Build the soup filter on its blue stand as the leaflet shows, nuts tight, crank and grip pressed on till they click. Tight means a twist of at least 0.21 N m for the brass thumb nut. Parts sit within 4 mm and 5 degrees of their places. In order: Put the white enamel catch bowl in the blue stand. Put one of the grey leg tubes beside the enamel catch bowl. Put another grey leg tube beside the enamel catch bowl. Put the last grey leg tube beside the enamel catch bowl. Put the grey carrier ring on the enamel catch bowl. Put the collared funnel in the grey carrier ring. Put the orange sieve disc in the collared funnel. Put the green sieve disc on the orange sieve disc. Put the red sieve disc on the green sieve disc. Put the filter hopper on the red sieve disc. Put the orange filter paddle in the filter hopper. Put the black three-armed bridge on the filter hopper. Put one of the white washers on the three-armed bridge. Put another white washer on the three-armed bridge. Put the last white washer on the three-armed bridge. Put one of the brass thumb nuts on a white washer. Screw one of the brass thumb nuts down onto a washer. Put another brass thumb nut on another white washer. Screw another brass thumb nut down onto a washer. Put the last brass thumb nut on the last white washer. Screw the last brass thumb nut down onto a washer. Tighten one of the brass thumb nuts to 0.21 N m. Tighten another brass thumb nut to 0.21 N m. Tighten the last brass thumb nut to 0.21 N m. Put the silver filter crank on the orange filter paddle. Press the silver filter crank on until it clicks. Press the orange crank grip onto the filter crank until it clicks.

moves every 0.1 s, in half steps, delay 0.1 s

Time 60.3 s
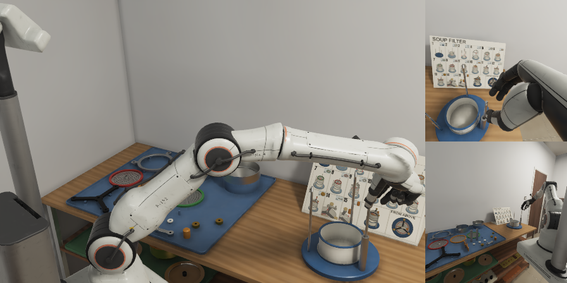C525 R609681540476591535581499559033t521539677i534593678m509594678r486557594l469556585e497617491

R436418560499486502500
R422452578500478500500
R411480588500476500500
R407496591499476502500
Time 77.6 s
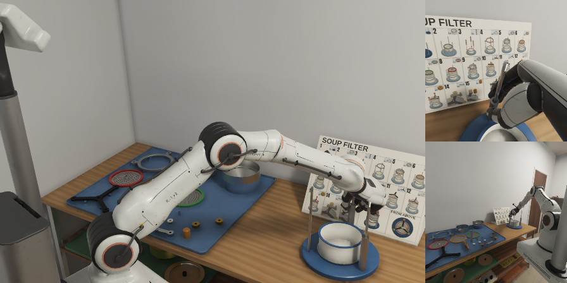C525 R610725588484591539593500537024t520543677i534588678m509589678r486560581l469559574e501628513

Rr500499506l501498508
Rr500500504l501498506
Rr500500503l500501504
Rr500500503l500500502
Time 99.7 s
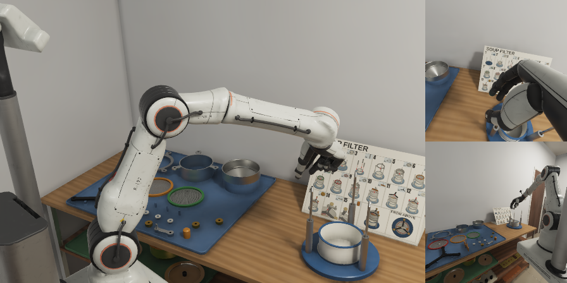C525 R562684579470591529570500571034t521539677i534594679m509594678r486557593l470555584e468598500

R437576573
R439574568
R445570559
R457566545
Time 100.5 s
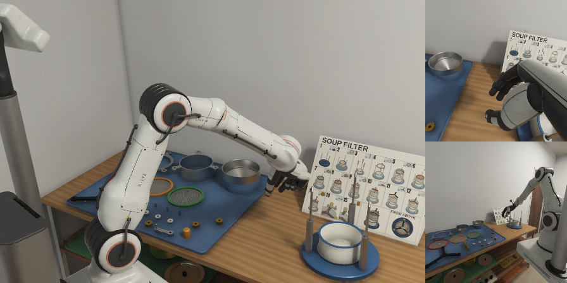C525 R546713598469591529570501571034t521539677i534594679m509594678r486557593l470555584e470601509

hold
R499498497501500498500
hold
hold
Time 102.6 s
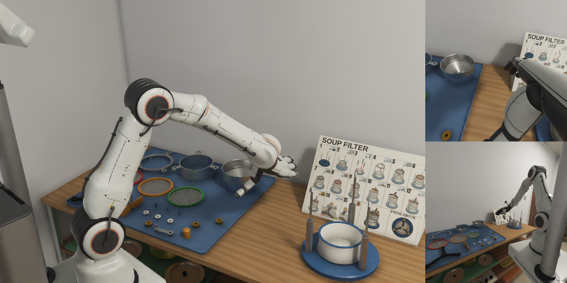C525 R531714614470591530570500571136t521448649i530685647m506685648r483686643l456680615e457601523

B500562500
B500559500
B501553500
B501546501
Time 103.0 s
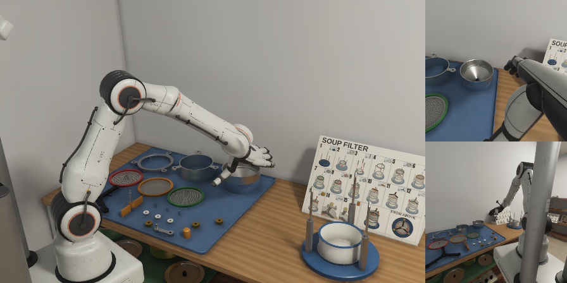C525 R510714635470591530570500571136t521448649i530685647m506685648r483686643l456680615e435601546

B500536501
B500523500
B500510500
hold
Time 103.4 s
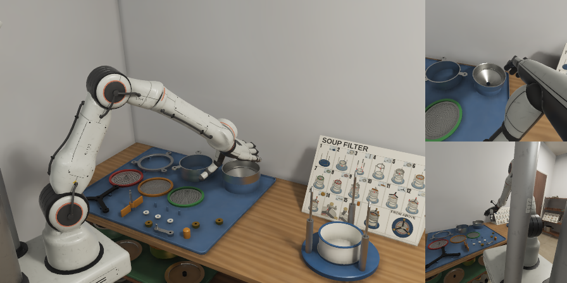C525 R502714643470591529570500572136t521448649i530685647m506685648r483686643l456680615e427601554

hold
hold
hold
R490502518499502497500t500505504i500495506m500495506r500494506l502496505
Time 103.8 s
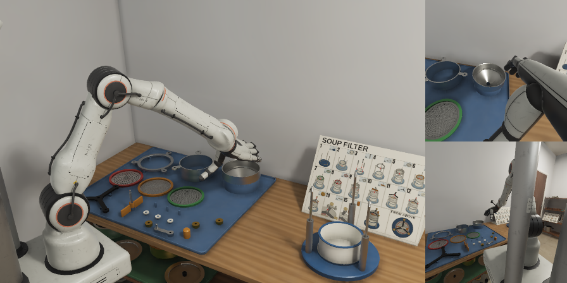C525 R503714643470591530570500572136t521448649i530685647m506685648r483686643l456680615e427601554

R480506537497504497500t500510509i500489511m500489511r500488512l503491511
R467510562493504495500t500512511i500488512m500488512r500487513l503491511
R459514581492506492500t500511509i500488511m500487511r500488511l503492509
R453516595493508491500t500505505i500495505m500495505r500494505l501496504
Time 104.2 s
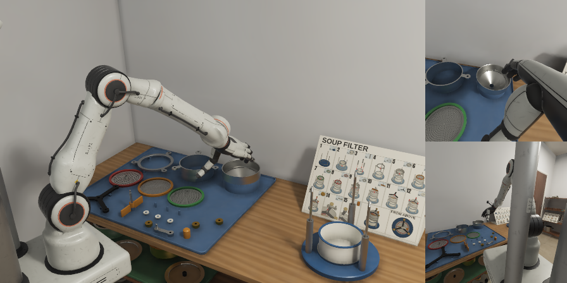C525 R498716653473592527572501570136t521458659i530673659m506673661r483674656l459671627e426601557

R451516601493508491500i500495504m500496504r500496503l501495505
R457512592493508491500
R464510574495506491500t500501500
R470506561497506492500t500502500m500499500
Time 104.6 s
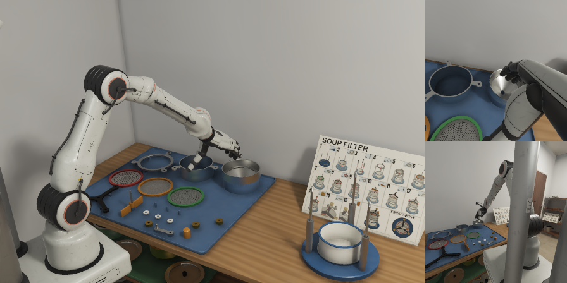C525 R489721674480595522576501565136t521463663i530667665m506668666r483668661l460665633e422604569

R470506561496506494500t500503500
R470508557496504494500t501500500i500499501m500499500
R467510551496504494500t501503502i500497502m500498501
R466508551496506494500t501501500i500501500m500501500
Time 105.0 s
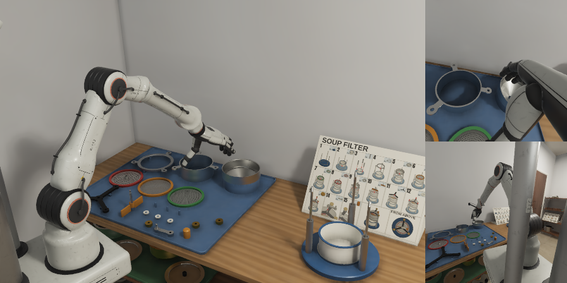C525 R483723686484597520578500562136t521465663i530666665m506667666r483668661l460665633e420607575

R467508551496506494500i500501499m500501500
R459512556497506492500
R447516564494506493500
R435516570492508492500
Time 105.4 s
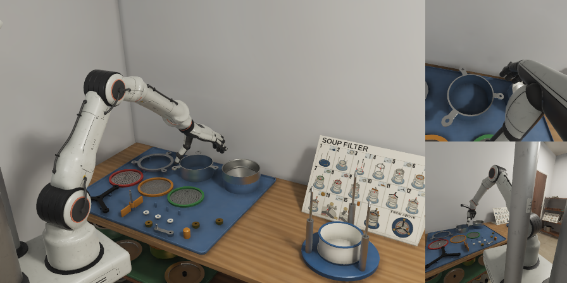C525 R473726700489598516581500558136t521467664i530666665m506667666r483668661l460665633e416612585

R420520577492508492500
R406524578492508492500
R398526576491508492500
R396526571491508492500
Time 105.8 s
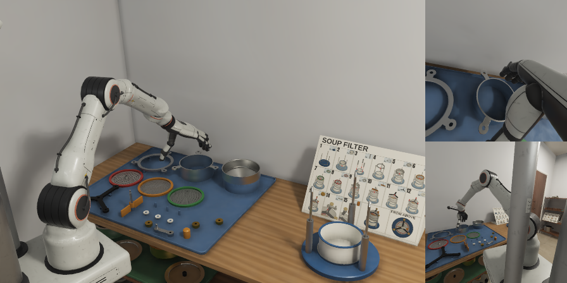C525 R454732717495599509585500553136t520467664i530666665m506667666r483668661l460665633e407622599

R398526567491508492500
R405526566491508492500
R420524566494506493500
R438524560
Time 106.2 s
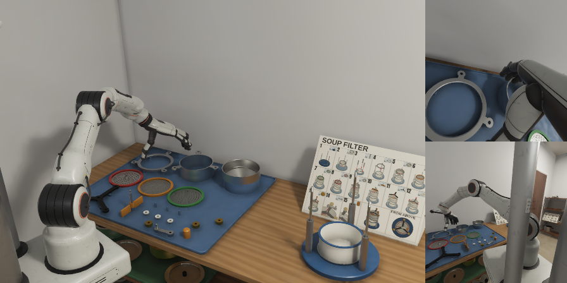C525 R433738731501600502588498547136t520467664i530666665m506667666r483668661l460664633e397640612

R452520551500500500500
R462516545500500500500
R472512536500500500500
R482508523500500500500
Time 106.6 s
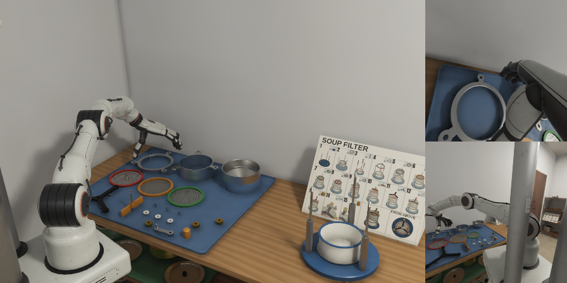C525 R425742741501600500589499546136t520467664i530666665m506667666r483668661l460664633e393659619

R489502511
hold
hold
hold
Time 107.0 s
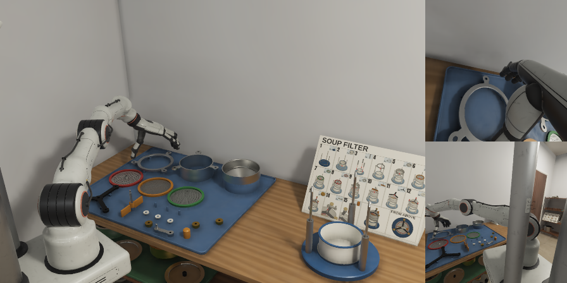C525 R423743743501600500589499546136t520467664i530666665m506667666r483668661l460664633e392664620

hold
hold
R502496494
R504496495
hold
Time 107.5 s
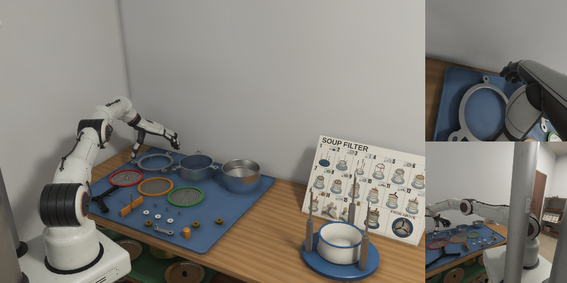C525 R424743743501600501588499547136t520467664i530666665m506667666r483668661l460664633e392663620

hold
R500496496
hold
R500502496
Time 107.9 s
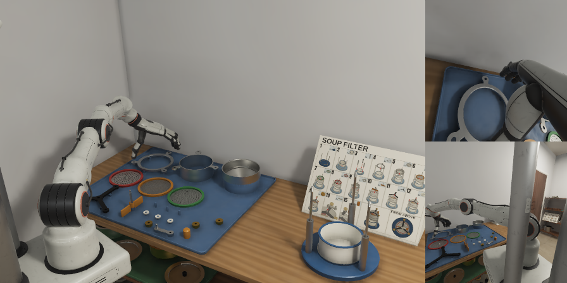C525 R424743743501600501589499547136t520467664i530666665m506667666r483668661l460664633e392663620

R498512495
R498524495
R498530495501498498500
R498534495
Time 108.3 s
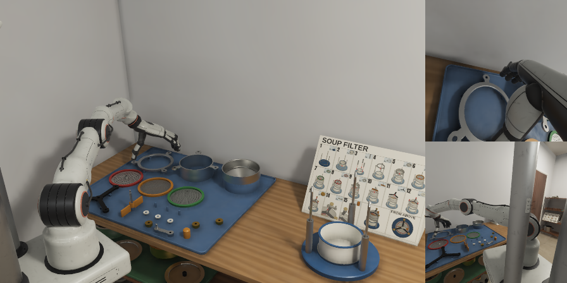C525 R424747742501600501588499547136t520467664i530666665m506667666r483668661l460664633e392664620

R498534495
R500532496
R502528496
R501518498
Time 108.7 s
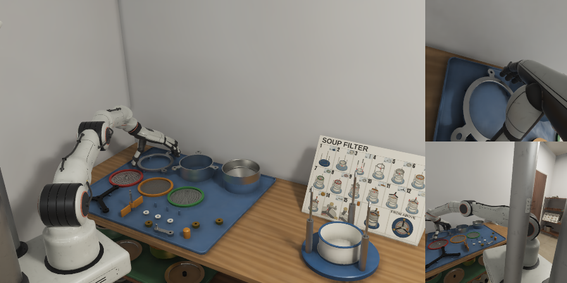C525 R423755742502600501588498547136t520467664i530666665m506667666r483668661l460664633e392667620

R502512496
R500514496
Rt502500500
hold
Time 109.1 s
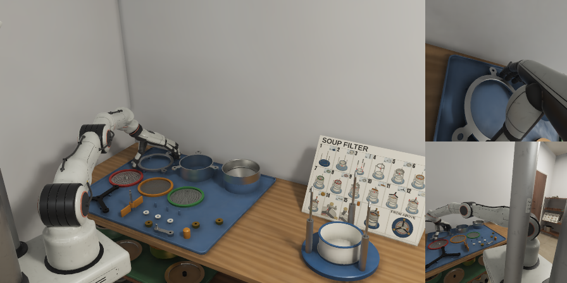C525 R424756742500600500588500547136t520466664i530666665m506667666r483668661l460664633e393669620

hold
hold
Rt501505504i500496504m500494504r500495504l500494505
Rt500505504
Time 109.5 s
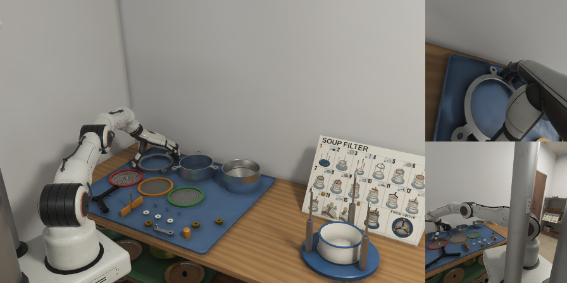C525 R424756742499600500588501547136t521466664i530666665m506667666r483668661l460664633e393669620

Ri500495504m500495504r500495504l500495504
Rt500504502i500493504m500494504r499494504l500496503
Ri500494504m500493504r499494504l500496503
R499512497t500508504i500494504m500492504r500494503l500495503
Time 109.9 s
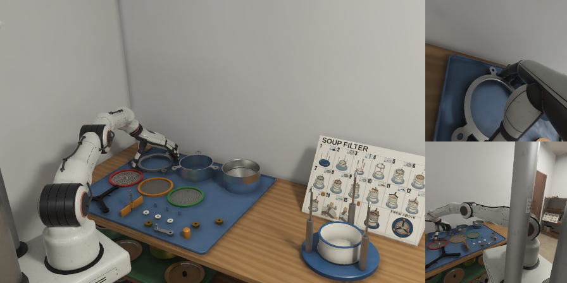C525 R423755742500600500588500547136t521466665i530658671m506663671r482659668l460656640e393669620

Ri500500499m500491504r500495503l500495503
Rt501508504i500501499m500491504r500495503l500495504
Rt501509504m500491503r500496503l500495504
Rt500505501m500490504r500495502l500495503
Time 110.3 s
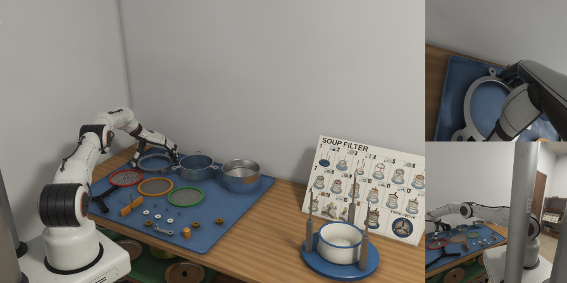C525 R423755742500600500588500547136t521467666i530658671m505661674r482653671l460651644e392669620

Rm500490504r500494501l500495503
Rm500489504r500494500
Rm500491503r500501500l500499501
Rm501490503
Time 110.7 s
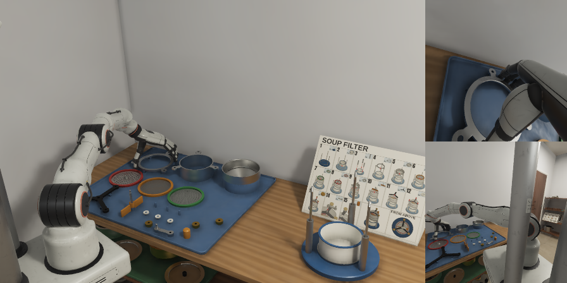C525 R424755743504600502588496547136t521471667i530659671m505657676r482650672l460645647e392668620

Rl500499501
Rm501491502r501501499l500496502
Rt500506502i500497501m501494500r501499500l500503498
Rt500515505i500492503m501491501r500498501
Rt500523507i500488504m501488502l500504498
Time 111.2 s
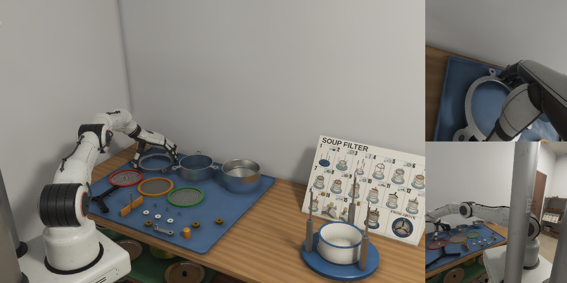C525 R424756743504600502588496547136t521472667i530657672m505657675r482652671l460645647e391668620

Rt500524507i500488504m501486503r500495501
Ri499486504m501484503r501493502
Rt499520504
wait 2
R500508494
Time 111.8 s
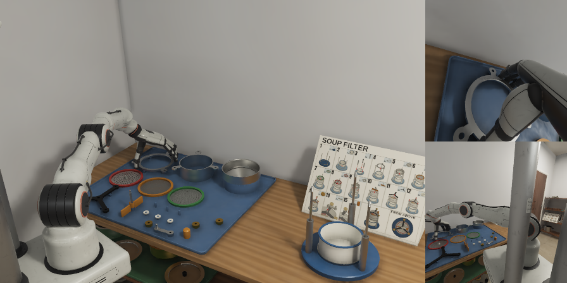C525 R423755742502600501588497547136t522476671i530657672m505658675r482653672l460647646e392668620

R500502494
R502488494t497518503i499485505m501482503r501492502
R502470494
R503436493
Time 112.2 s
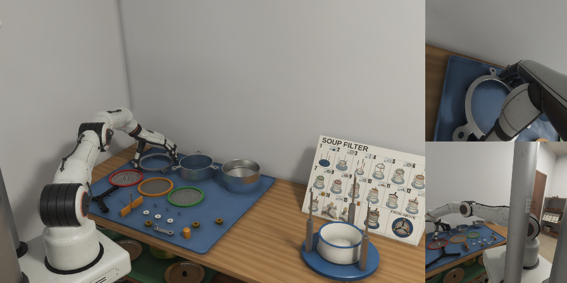C525 R424754742502600501588498547136t523477671i530658672m505658675r482653672l460647646e392667620

R509412489
R528422469t495517503i500484505
R548448449
R557462437
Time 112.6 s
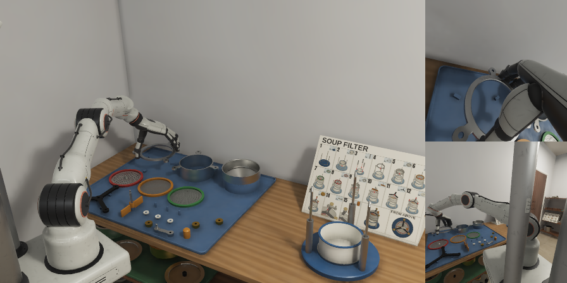C525 R429739736502600501588498547136t523477671i530657672m505658675r482653672l460647646e395647615

R571462426t494517503
R581464415
R588466411
R586466410t494516503
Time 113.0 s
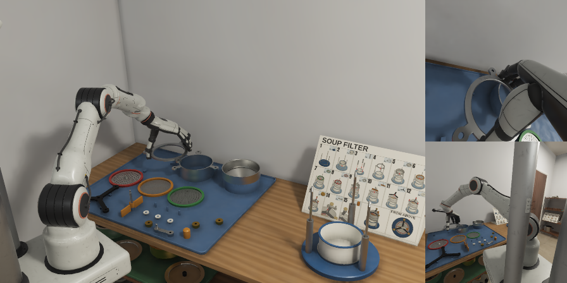C525 R447731719502600502588497548136t522477671i531657672m505658675r482653672l460647646e402627604

R585466412497500501500
R588464409
R586464410
R585466412
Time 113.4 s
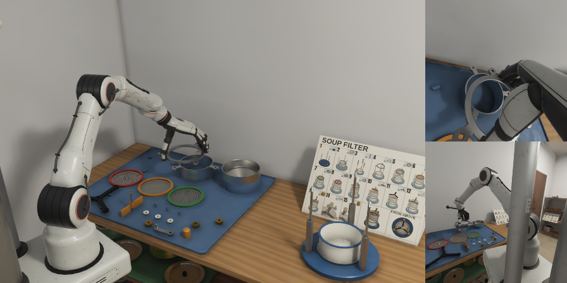C525 R466724700501600502588498548136t522476671i531657672m505658675r482653672l460647646e409614590

R587466413
R588466411t495515503m501482504r502491502
R586466410
R586466410
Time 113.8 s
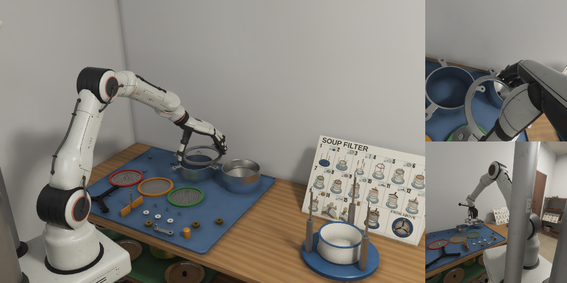C525 R484718681501600501588498548136t522476671i531657672m505657676r483653672l460647646e414606578

R588464409
R588464411
R588466411498502499500
R585468412
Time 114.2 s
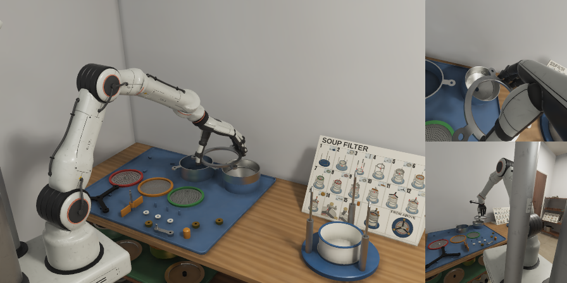C525 R504711662501600501588498548136t521475671i531656672m505657676r483652672l460647646e418602568

R587464413
R588464411
R587464413
R585466412
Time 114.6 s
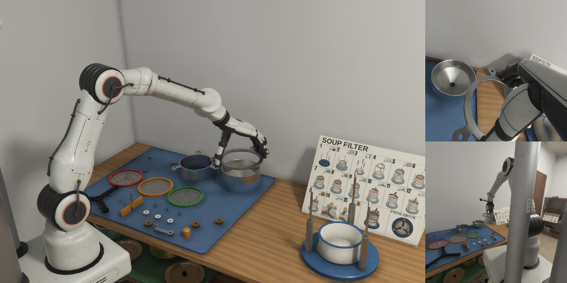C525 R523703643502600501588498547136t521475671i531656672m505657676r483652672l460647646e422601560

R585468412
R588466411
R587466413t496516503i498485505m500482503r501492502
R584466414
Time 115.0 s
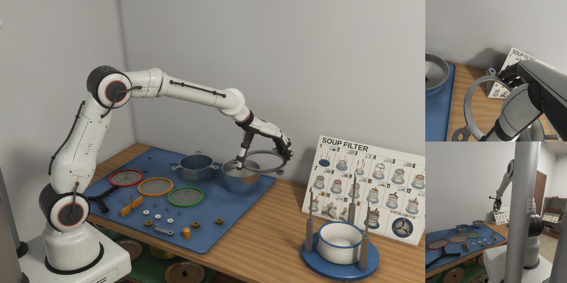C525 R542697624501600501588498547136t521475671i531656672m505657676r483652672l460647646e428602554

R585466412
R586466410
R585464412
R587464413
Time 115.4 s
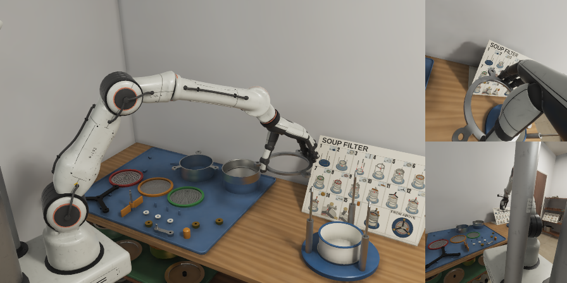C525 R561690605502600501588498547136t522475671i530656673m505657676r482652672l460647646e438606550

R587466413
R584468414501502498500
R578474418
R574484423
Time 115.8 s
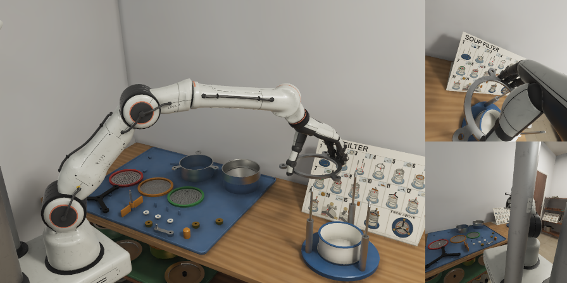C525 R580683586501600501588498547136t522475671i530656673m505657676r482652672l460647646e451615545

R565500434
R556508445
R543512455
R533510464
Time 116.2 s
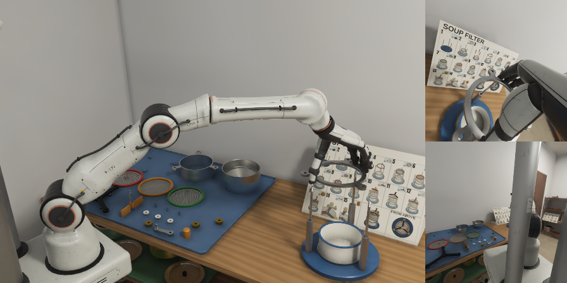C525 R593685574501600501588498547136t522475671i530656673m505657676r482652672l460647646e462628541

R524508475
R514504487
R505500493
hold
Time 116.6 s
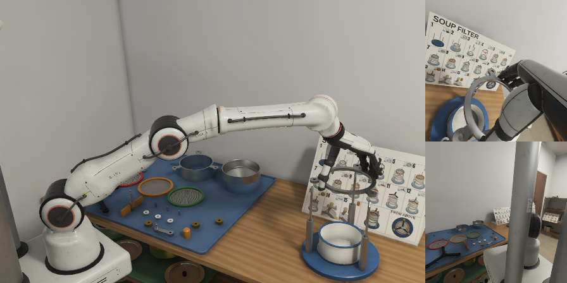C525 R597687570502600501588498547136t522475671i530656673m505657676r482652672l460647646e466633540

Rt497516503i499485504
R496496498500500500500
hold
hold
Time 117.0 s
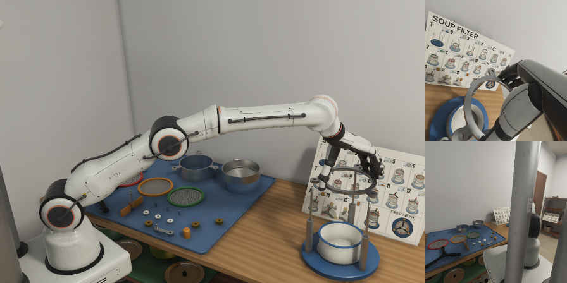C525 R597687570502600501588498547136t522475671i530656672m505657676r482652672l460647646e466633539

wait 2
R495496502
R494498504
R494496504
hold
